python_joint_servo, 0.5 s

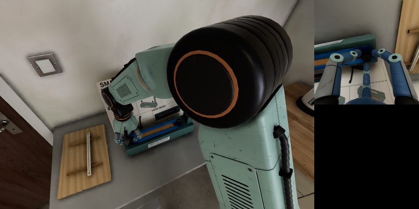R joints -26 19 107 -5 48 -26, 409 202 89, 0 -1 -100, 57 82 -1, 31, tips 0 -23 147, 20 11 147, -20 12 147. Torso joints 281. Base. Camera 50 186 635, 67 -21 -71, -30 -96 0
arm.servo_j([-0.456, 0.338, 1.860, -0.086, 0.832, -0.456])
arm.gripper.move(0.031)
arm.move_thumb(0.000, -0.023, 0.147)
arm.move_index(0.020, 0.011, 0.147)
arm.move_middle(-0.020, 0.012, 0.147)
torso.move(0.281)
base.move(0.000, 0.000, 0.000)

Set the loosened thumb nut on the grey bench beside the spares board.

arm.servo_j([-0.460, 0.337, 1.862, -0.088, 0.830, 0.632])
arm.move_index(0.021, 0.012, 0.147)
arm.move_middle(-0.021, 0.012, 0.147)
